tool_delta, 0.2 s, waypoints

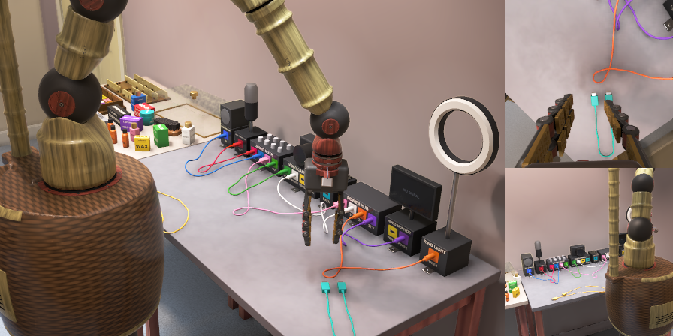R 159 764 1268, -1 100 1, 100 1 -4, 50. Base. Camera 1697, 0 43 90, 100 0 0

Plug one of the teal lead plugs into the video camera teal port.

R458516546500499492500 B500500500
